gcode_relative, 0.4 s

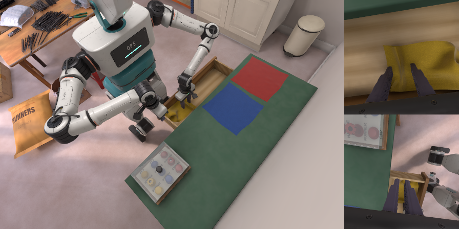R 397 -105 922, 0 11 -99, -100 0 0, 13. L 341 133 676, 0 0 -100, 0 -100 0, 46. Base. Camera 758 -288 1702, -38 26 -89, 72 69 -10

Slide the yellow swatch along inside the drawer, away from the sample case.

T2 G91 G1 X0.2 Y20.1 Z-0.1
